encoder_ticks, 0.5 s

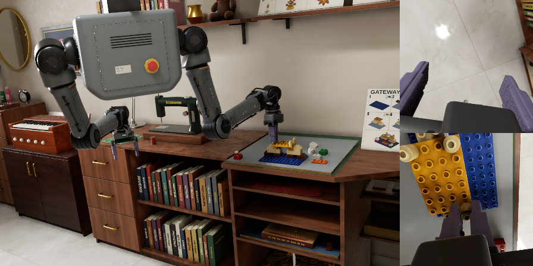R joints -7 6 65 104 28 -108 52, 137 -635 871, 0 0 -100, -59 81 0, 14. L joints 15 -9 -29 79 -5 -97 35, 463 -11 829, 0 0 -100, 0 -100 0, 94. Torso joints 496. Base. Camera -1371 257 1367, 91 -33 -25, -36 -93 -9
1971,2118,2788,3226,2371,815,2641,14,2221,1942,1719,2947,1993,946,2447,94,496,0,0,2048

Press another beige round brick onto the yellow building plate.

1975,2111,2789,3218,2372,829,2637,0,2221,1942,1720,2948,1992,946,2447,94,496,0,0,2048
